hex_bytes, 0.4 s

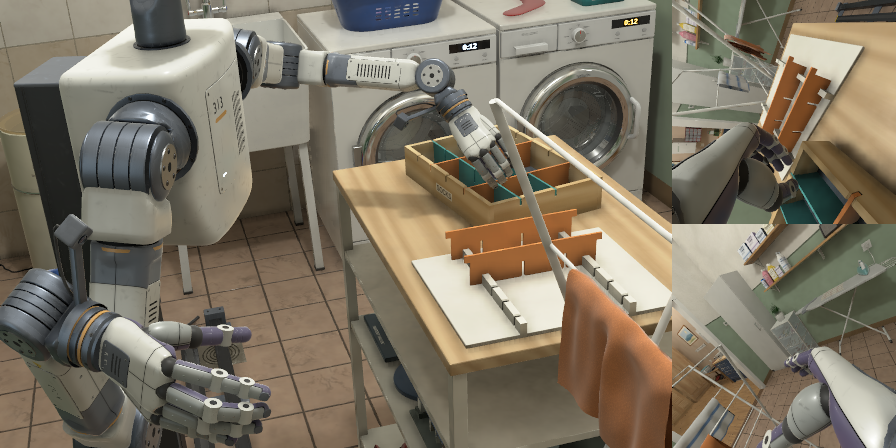R -123 502 736, 94 27 20, 22 -4 -97, 96, tips 15 -12 123, 21 106 124, 4 106 125, -13 107 122, -28 104 102. L 247 740 1668, 49 86 11, -15 -4 99, 18, tips 16 -30 124, 21 -63 125, 4 -63 125, -12 -64 122, -28 -66 109. Base. Camera 851, -3 44 90, 100 8 0

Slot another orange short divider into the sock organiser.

80080080080080080000080080080080080080080080080080080080080080080088C3D77CE83F7FE825D04800800800800800800800800800800800800800800800800800800
